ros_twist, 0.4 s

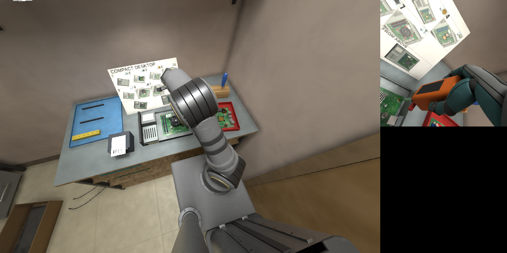R 545 44 199, -8 -17 -98, 94 -34 -1, 37, tips 13 13 104, 18 62 106, 3 63 106. Base. Camera 4 141 744, 48 -14 -86, -28 -96 0

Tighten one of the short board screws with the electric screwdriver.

twist: {linear: {x: 0.003, y: -0.002, z: -0.021}, angular: {x: 0.00, y: 0.00, z: 0.00}}
gripper: {position: 0.021}
thumb: {thumb_x: 0.001, thumb_y: -0.003, thumb_z: 0.003}
index: {index_x: 0.000, index_y: 0.000, index_z: 0.000}
middle: {middle_x: 0.000, middle_y: 0.000, middle_z: 0.000}
cmd_vel: {linear: {x: 0.000, y: 0.000}, angular: {z: 0.000}}
